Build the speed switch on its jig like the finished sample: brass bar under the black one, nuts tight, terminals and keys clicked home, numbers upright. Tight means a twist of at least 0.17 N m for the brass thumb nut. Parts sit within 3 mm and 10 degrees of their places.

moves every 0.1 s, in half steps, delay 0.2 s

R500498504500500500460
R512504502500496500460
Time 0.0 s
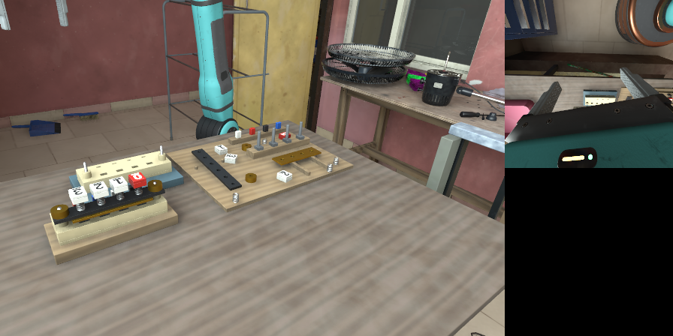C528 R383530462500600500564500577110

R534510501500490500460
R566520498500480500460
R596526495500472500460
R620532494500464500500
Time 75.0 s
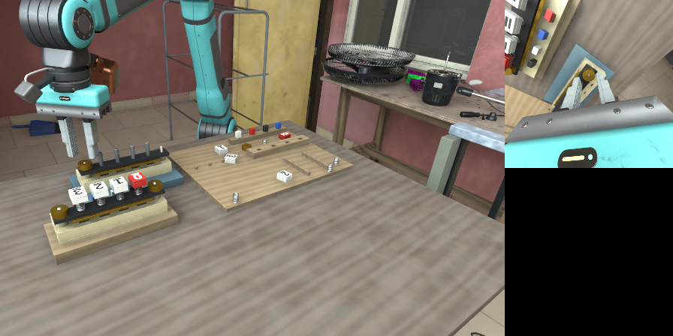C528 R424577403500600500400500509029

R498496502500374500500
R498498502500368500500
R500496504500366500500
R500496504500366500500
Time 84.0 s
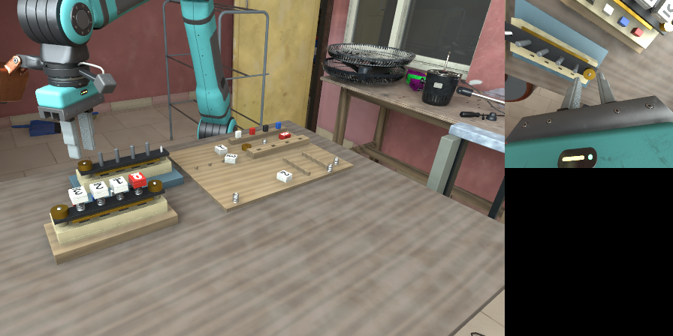C528 R424576403500600500487500401029

R498498502500368500500
R500498504498366500500
R500496504498366498500
R500496502498366498500
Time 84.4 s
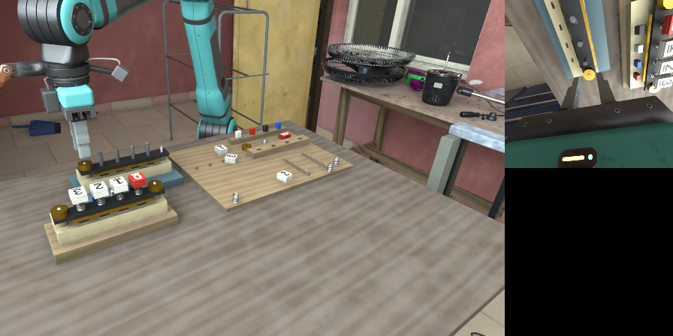C528 R424576403500600501565501424029

R498496502500368500500
R498498502500366500500
R500498502500366500500
R500496502500366498500
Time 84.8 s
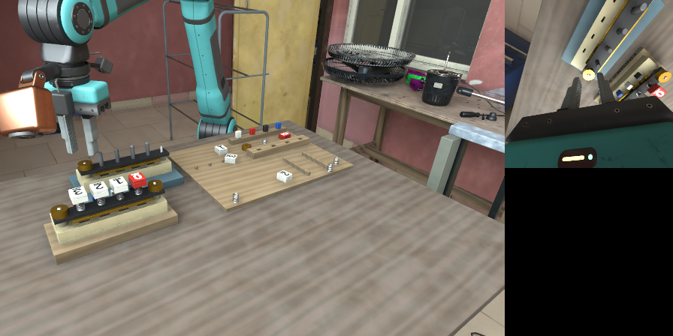C528 R424576403500600500600500497029

R500496502500368498500
R500496502500368498500
R500498502500366500500
R500498502500366500500
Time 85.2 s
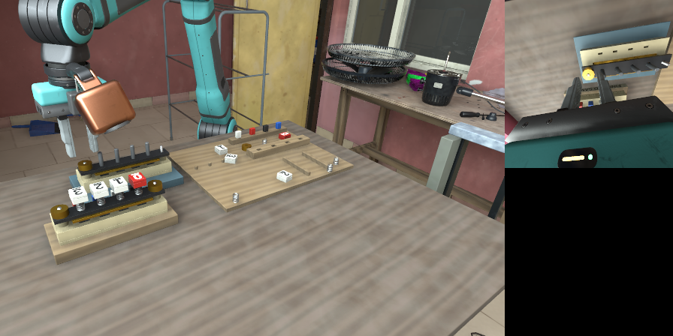C528 R424576403500600500569500572029

R500500504500366500500
R498506504500368500500
R498516502500368500500
R500524502500376500500
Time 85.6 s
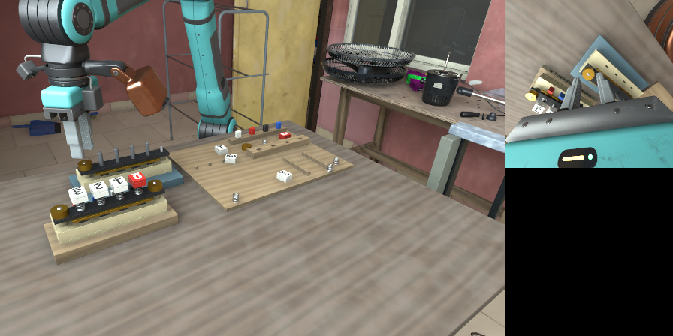C528 R425576403500600500493500600029

R500530502502386500500
R500528504502408500500
R500522502500432500500
R500510502500462500500
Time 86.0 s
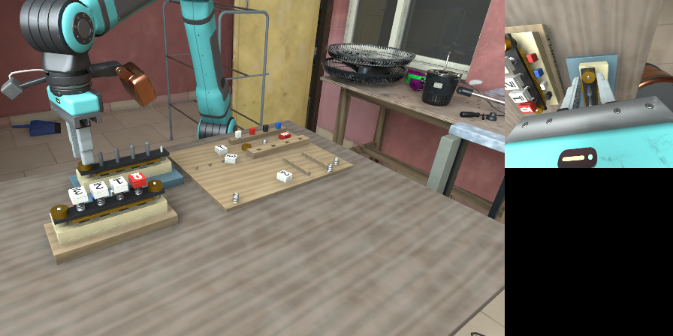C528 R424580403500600500425501566029

hold
hold
hold
R500496502500516500491
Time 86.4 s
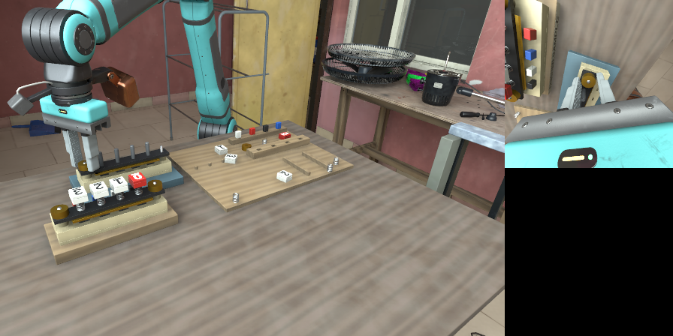C528 R424584403500600500408500539029

R500496502498534500500
R500496502498562500500
R500496502500586500500
R500496502500608500500
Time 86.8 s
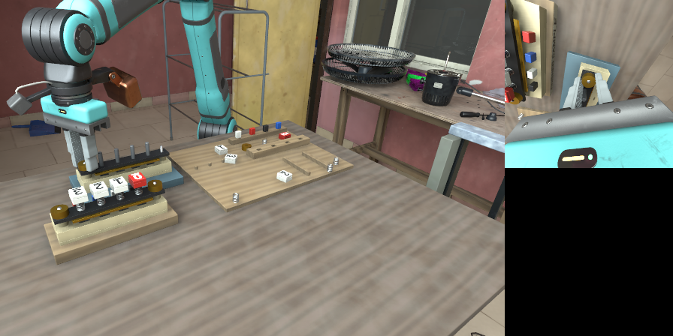C528 R424584403500600500411500546024

R500496504500620500496
R498496504500626500500
R498496504500628500500
R498496504500630500500
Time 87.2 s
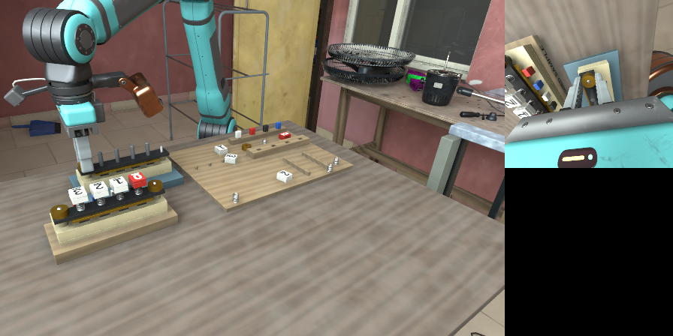C528 R425584403500600500454500589024

R498496504500630500500
R498496504500630500500
R498496504500628500500
R498498506500628500500
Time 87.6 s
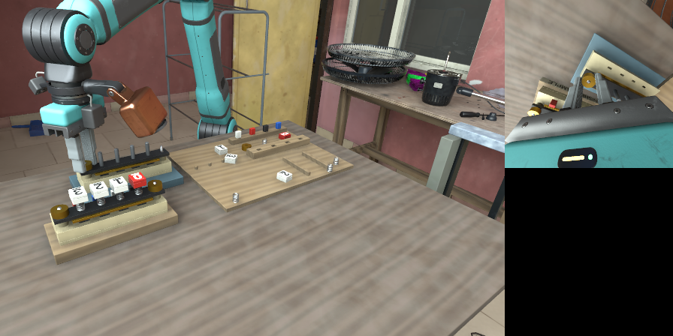C528 R425584403500600500532500595024

R498498506500630500500
R500498506500630502500
R500498506500630502500
R500498506502628500500
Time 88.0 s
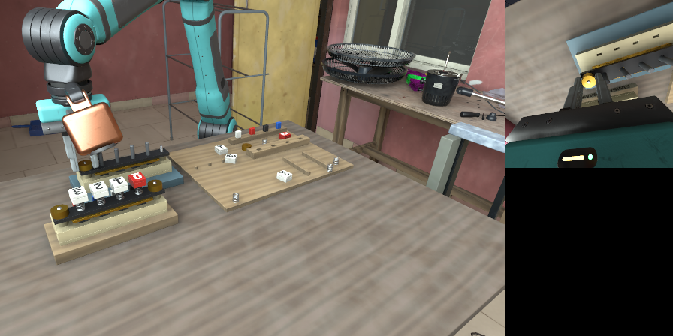C528 R424584403500600499590500543024

R500498506502630500500
R500498506502630500500
R500498506500630500500
R500498506500628500500
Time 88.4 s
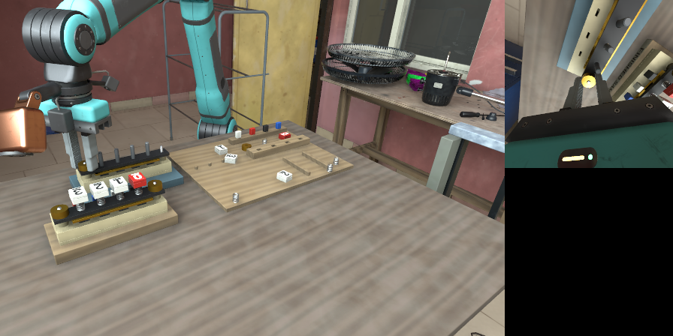C528 R424584403500600499593500464024

R500498506500628500500
R502498506502630500500
R502498506502630500500
R502498506502630500500
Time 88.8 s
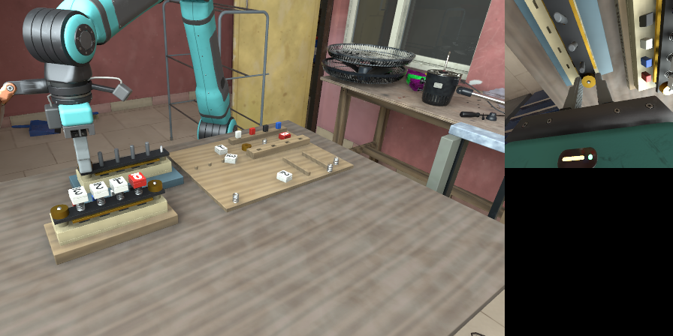C528 R424584403500600499538499408024

R502498504502628498500
R502498504500628498500
R502498504500628498500
R502498504500630498500
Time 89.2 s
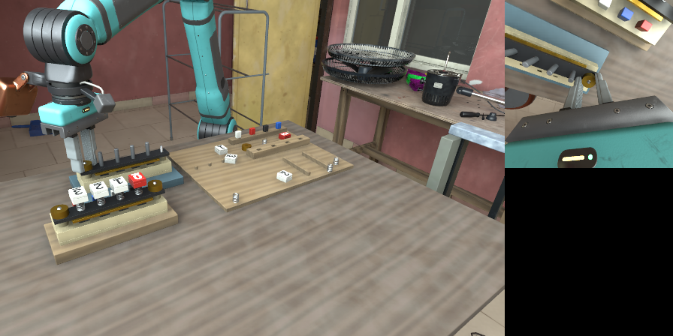C528 R424584403499600500459499409024

R502498504500630498500
R502498504500628498500
R500498504502596498500
R500498504502554498500
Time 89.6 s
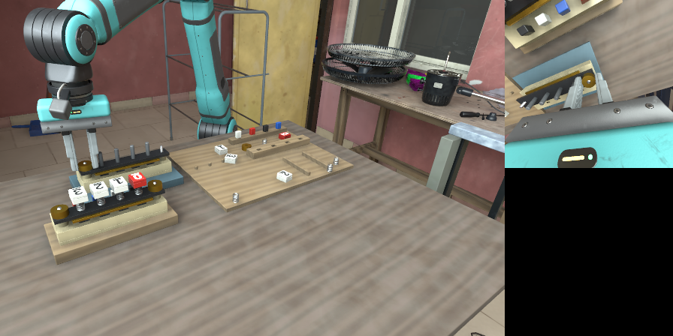C528 R424584403499600499406499466024

hold
hold
hold
R500498502500498500510
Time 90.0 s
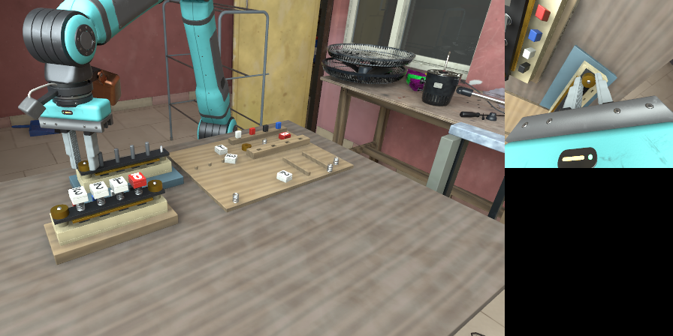C528 R424584403500600500400500509024

R500498502500498500505
R500494502
R500486502
R500476504
